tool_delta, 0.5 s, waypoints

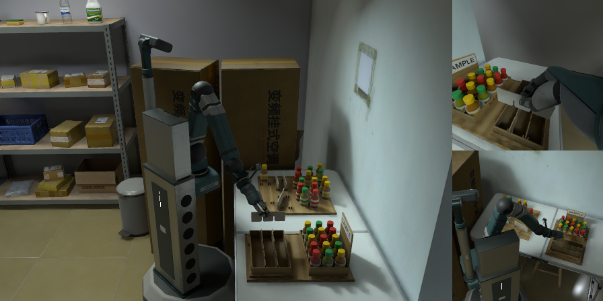R 151 902 1381, 60 80 -9, -4 -8 -100, 0, tips 16 41 124, 22 54 125, 4 53 125. Base. Camera 1063, -1 41 91, 100 2 0

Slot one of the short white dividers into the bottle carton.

R488509512495504499500t502513496i499492497m501496498 B500500500
